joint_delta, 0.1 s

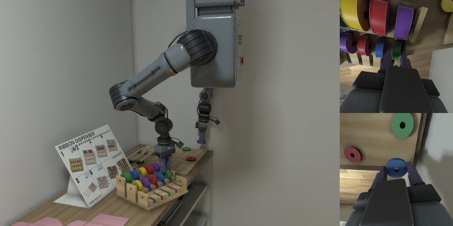R joints -21 88 -43 90 -20 2 82, 198 -595 82, 10 6 -99, 13 -99 -5, 57. L joints 60 1 -113 92 -67 -30 153, 254 -37 99, -1 0 -100, -46 -89 0, 27. Torso joints 761. Base. Camera -230 1409 677, 29 -94 -20, -96 -29 -3

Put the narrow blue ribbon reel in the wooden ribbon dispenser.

R480520484569590495468490 L500500500500499500500505 B500500500
